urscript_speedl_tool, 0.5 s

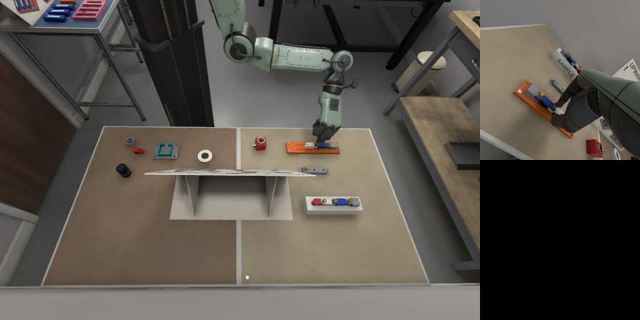R 322 678 511, -20 98 -8, 2 -8 -100, 8, tips 19 37 149, 21 76 150, 8 52 89, -14 49 79. Base. Camera 741, 2 86 50, 100 -2 0

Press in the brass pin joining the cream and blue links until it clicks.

speedl(in_tool([-0.002, 0.001, -0.010, 0.00, 0.00, 0.00]), a=5)
rq_move(237)
set_thumb([0.000, 0.000, 0.000])
set_index([0.000, -0.003, 0.000])
set_middle([0.000, 0.000, 0.000])
set_ring([0.000, 0.000, 0.000])
set_base([0.000, 0.000, 0.000])
